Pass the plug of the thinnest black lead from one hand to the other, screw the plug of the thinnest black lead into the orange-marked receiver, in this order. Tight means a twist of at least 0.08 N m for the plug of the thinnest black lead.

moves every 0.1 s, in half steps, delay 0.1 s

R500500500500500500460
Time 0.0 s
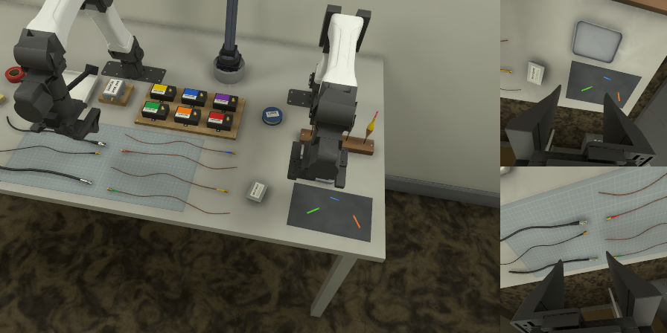C555 R401706422502600503598499482075 L546706396499600501599501483075

R500502500500492500460
R501508502500482500460
R502518503500458500475
R506530506499430498500
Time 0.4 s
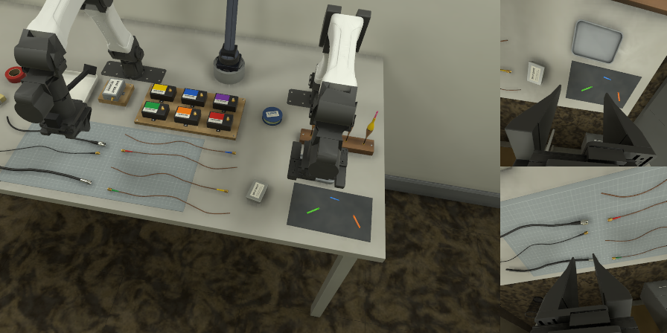C555 R401707422502600503600499491024 L546706396499600501599501483075

R508534505497412499500
R506532506496406500500
R507528503493408500500
R507528503493408500500
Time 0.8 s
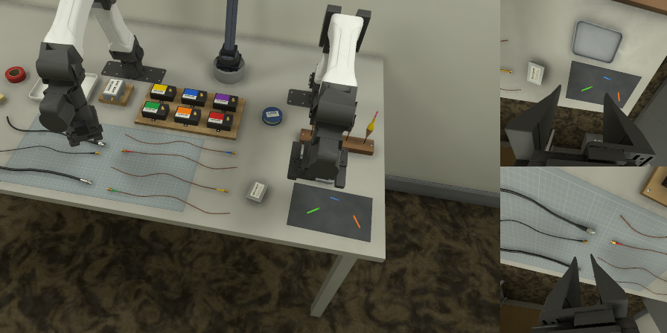C555 R402715423501600504588497548024 L546706396499600501599501483075

R507528503494408501500
R506528506496406500500
R506528506494408501500
R505524504495416503500
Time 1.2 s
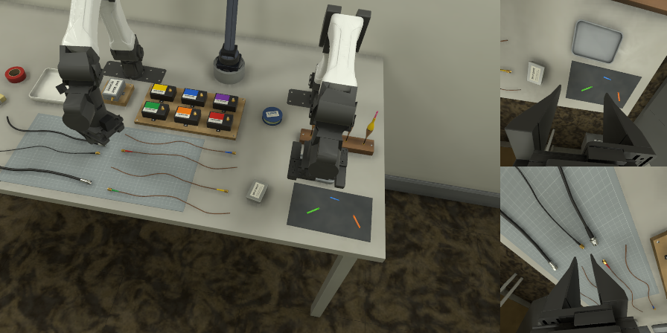C555 R403722424501600502542498591024 L546706396499600501599501483075

R504518502495434503500
R503512501495448503500
R501506502497466502500
R502500499497480502500
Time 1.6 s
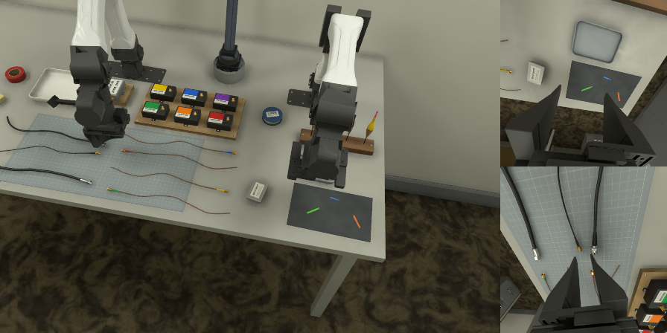C555 R404726424500600500502500600024 L546706396499600501599501483075

R499498498497488502500
hold
R500496500
hold
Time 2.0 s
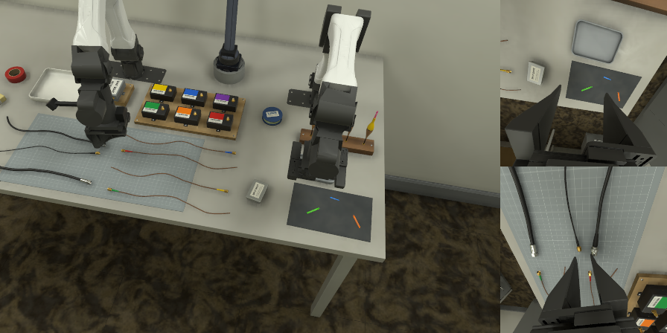C555 R404727424500600500495500600024 L546706396499600501599501483075

R499496498497498502496
R499498498
R499500498498500501500
R498508497
R497520495
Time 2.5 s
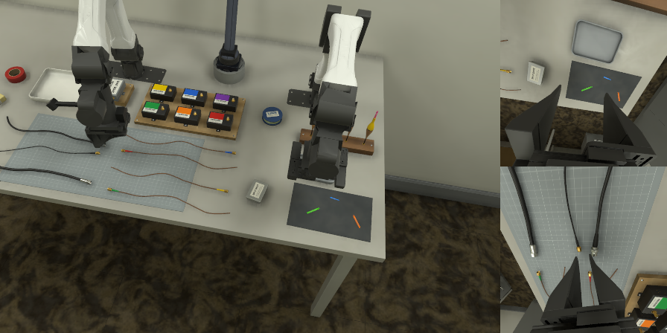C555 R404727425500600500495500600020 L546706396499600501599501483075

R497532495501498502500
R496540498
R494540499506500501500
R493534500
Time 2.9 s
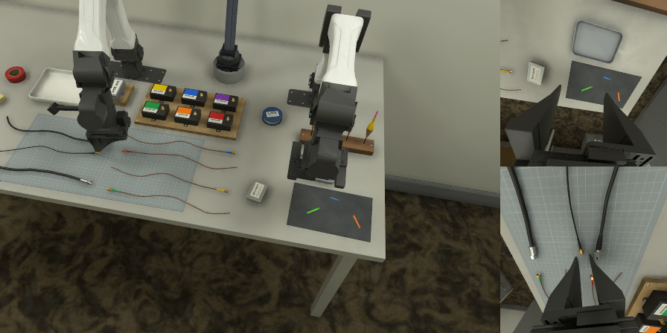C555 R404731423500600499495501600020 L546706396499600501599501483075

R493526500504500502500
R494520501
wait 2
R496514493500498500500
R499510487499498498500
R498508485
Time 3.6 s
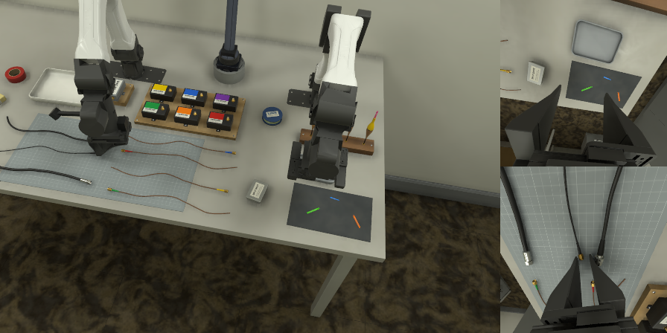C555 R404734423500600500496500600020 L546706396499600501599501483075

hold
R498508485497498499480
hold
hold
hold
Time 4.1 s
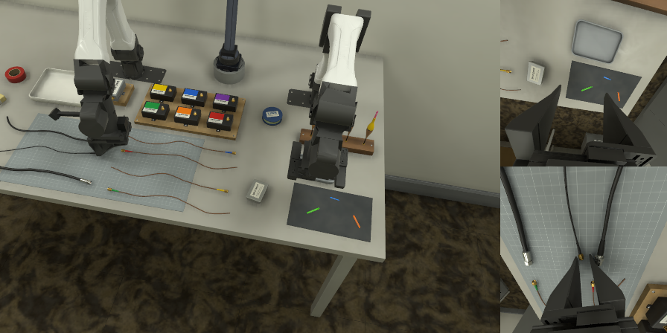C555 R404734423500600501495499600020 L546706396499600501599501483075

hold
hold
hold
hold
R502496492 L493498500497502499460
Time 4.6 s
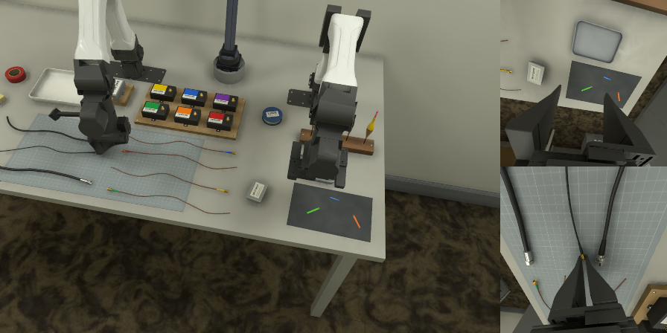C555 R404734422500600500495500600008 L546706396499600501599501483075

R510482494499502498500 L486496500496504500460
R529464494497520492500 L471490499488506500460
R551450494495544484500 L452482499481510500477
R575444496493570474500 L431472503473514502500
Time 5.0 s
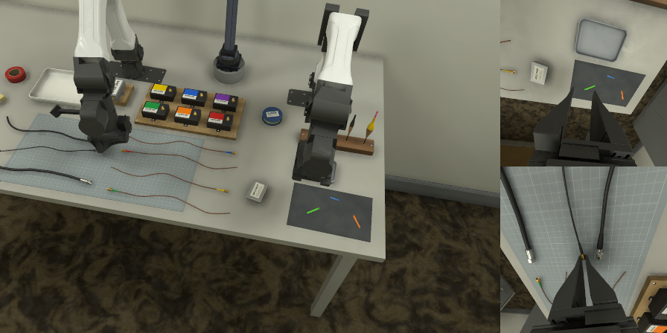C555 R407731422503600501504499600008 L542706396499600498598501480028

R588444497493590466500 L419466506469516503500
R592446497499598461500 L409462512465518505500
R593444494504598457500 L401458519463520509500
R595440493512596455500 L401456526465520512500
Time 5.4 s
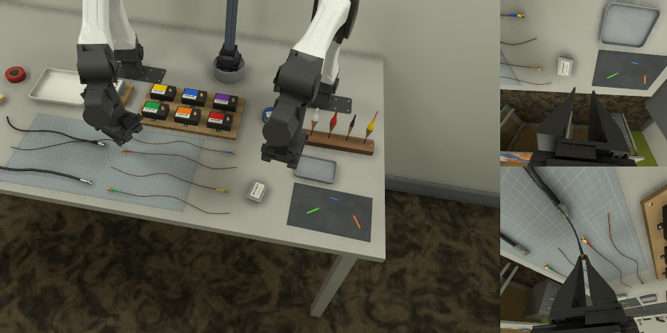C555 R423723422523597492561492579008 L524700398494597478594499467028

R596436492517594452500 L404454531466518514500
R598432491524592448500 L405452537468516517500
R597426489528588447500 L409448547469516519500
R599422488537582446500 L413446554470518523500
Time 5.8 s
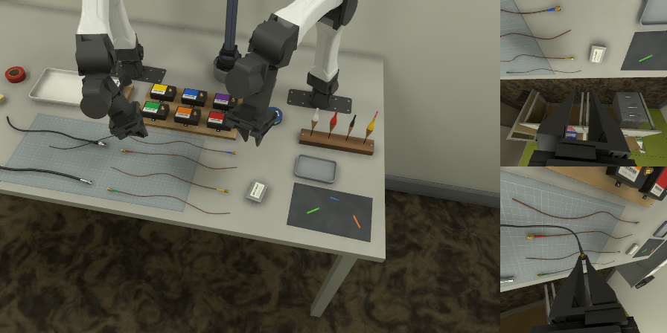C555 R441713423545588486588458522008 L505692404479590461589501455028

R599420488542578446500 L418444558473518524500
R601416489550574443500 L426446560475516525500
R600412494556568442500 L435448559479512523500
R592422504558556445500 L453456553482510520500
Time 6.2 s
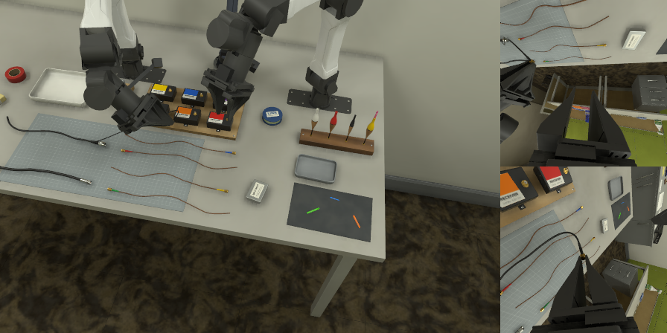C555 R457701421564575483568435467008 L490683414462579451583505444028

R582432511558546453500 L464462544487508520500
R565442509548532463500 L475470532491506515500
R550450509538522470500 L481476523493502511500
R533466508523514481500 L488484515494500509500
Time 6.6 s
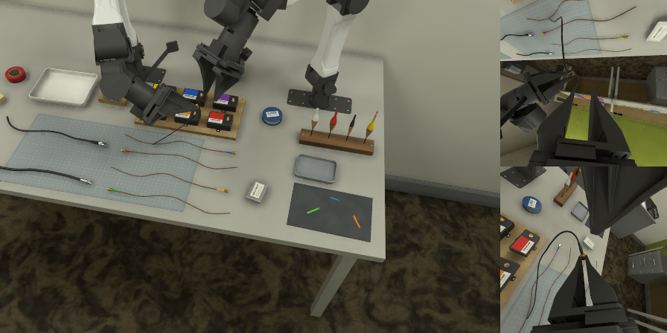C555 R474688421580557485526443422008 L481676424449569448577510437028

R519478507513508487500 L494490509
R510486505 L498492504
hold
R504490507
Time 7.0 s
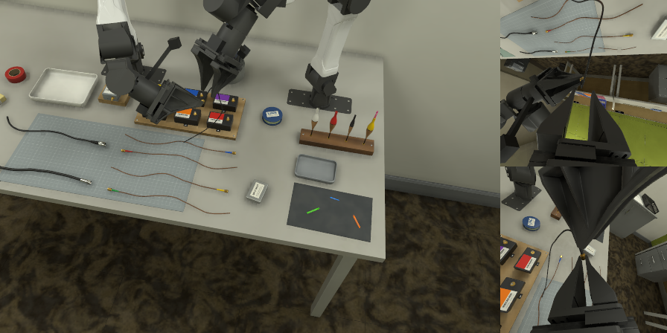C555 R477685421583554485518449416008 L480675425448567448577510437028

hold
hold
hold
hold
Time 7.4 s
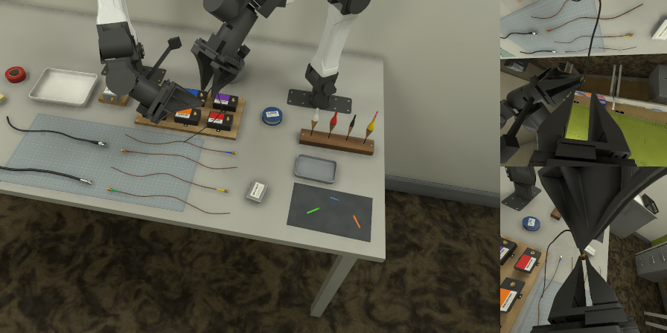C555 R477685421583554485518449416008 L480675425448567448577510437028

hold
hold
L496504500491496505500
L491516501488494507500
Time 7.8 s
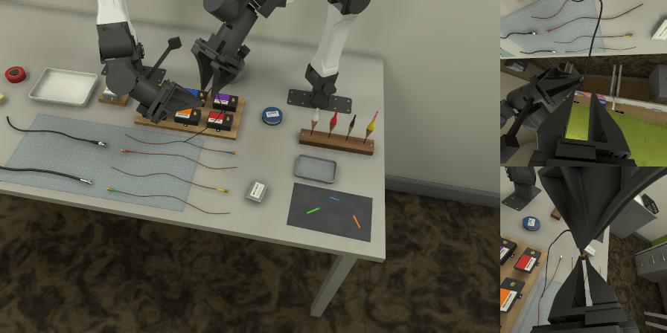C555 R477685421583554485518449416008 L480675425448567448577510437028

L491520501488492507500
L493512500490492506500
L496504500
L498498501495498503500
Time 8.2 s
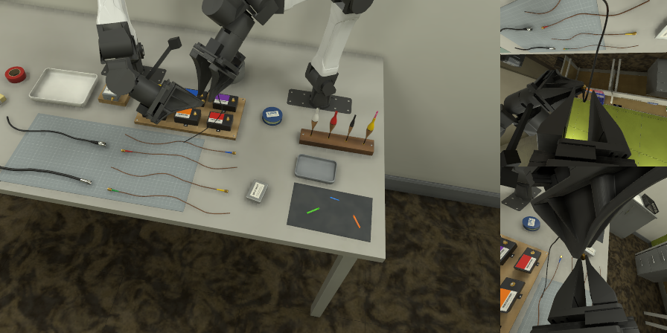C555 R477685421583554485518449416008 L478679425448562441579508439028

hold
hold
L503496501498498504472
hold
